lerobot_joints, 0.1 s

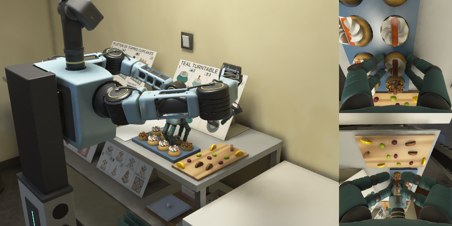R joints 107 61 -106 101 111 -78 -144, 480 -238 165, 0 28 -96, -100 -1 0, 18, tips 19 -17 109, 19 17 109, -19 17 109, -19 -17 109. L joints 91 6 -109 77 -85 72 71, 471 -29 33, 0 0 -100, 100 0 0, 45, tips 19 30 131, 19 -31 131, -19 -31 131, -19 30 131. Torso joints 709. Base. Camera -552 -1180 774, 60 70 -37, 76 -65 -1
{"right_j1.pos": 107.0, "right_j2.pos": 61.3, "right_j3.pos": -105.6, "right_j4.pos": 100.7, "right_j5.pos": 110.7, "right_j6.pos": -78.1, "right_j7.pos": -143.9, "right_grip.pos": 17, "right_thumb_x.pos": 18.6, "right_thumb_y.pos": -17.2, "right_thumb_z.pos": 108.6, "right_index_x.pos": 18.6, "right_index_y.pos": 17.4, "right_index_z.pos": 108.7, "right_middle_x.pos": -18.6, "right_middle_y.pos": 17.4, "right_middle_z.pos": 108.7, "right_ring_x.pos": -18.6, "right_ring_y.pos": -17.4, "right_ring_z.pos": 108.8, "left_j1.pos": 91.4, "left_j2.pos": 5.6, "left_j3.pos": -108.7, "left_j4.pos": 77.5, "left_j5.pos": -84.6, "left_j6.pos": 72.2, "left_j7.pos": 70.6, "left_grip.pos": 41, "left_thumb_x.pos": 18.9, "left_thumb_y.pos": 30.1, "left_thumb_z.pos": 131.2, "left_index_x.pos": 18.6, "left_index_y.pos": -31.4, "left_index_z.pos": 131.3, "left_middle_x.pos": -18.6, "left_middle_y.pos": -30.6, "left_middle_z.pos": 131.1, "left_ring_x.pos": -18.6, "left_ring_y.pos": 30.0, "left_ring_z.pos": 131.2, "t1.pos": 709.1, "forward.pos": 0.0, "left.pos": 0.0, "turn_left.pos": 0.0}

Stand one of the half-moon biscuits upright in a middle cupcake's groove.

{"right_j1.pos": 106.6, "right_j2.pos": 59.0, "right_j3.pos": -105.6, "right_j4.pos": 97.9, "right_j5.pos": 110.2, "right_j6.pos": -76.7, "right_j7.pos": -138.8, "right_grip.pos": 17, "right_thumb_x.pos": 18.6, "right_thumb_y.pos": -17.4, "right_thumb_z.pos": 108.7, "right_index_x.pos": 18.6, "right_index_y.pos": 17.7, "right_index_z.pos": 108.9, "right_middle_x.pos": -18.6, "right_middle_y.pos": 17.7, "right_middle_z.pos": 108.9, "right_ring_x.pos": -18.6, "right_ring_y.pos": -17.7, "right_ring_z.pos": 108.9, "left_j1.pos": 95.9, "left_j2.pos": 8.7, "left_j3.pos": -106.1, "left_j4.pos": 82.0, "left_j5.pos": -82.1, "left_j6.pos": 75.9, "left_j7.pos": 71.2, "left_grip.pos": 38, "left_thumb_x.pos": 18.9, "left_thumb_y.pos": 28.9, "left_thumb_z.pos": 131.0, "left_index_x.pos": 18.6, "left_index_y.pos": -29.9, "left_index_z.pos": 131.3, "left_middle_x.pos": -18.6, "left_middle_y.pos": -29.4, "left_middle_z.pos": 131.1, "left_ring_x.pos": -18.6, "left_ring_y.pos": 30.9, "left_ring_z.pos": 131.2, "t1.pos": 709.3, "forward.pos": 0.1, "left.pos": 0.1, "turn_left.pos": 0.0}
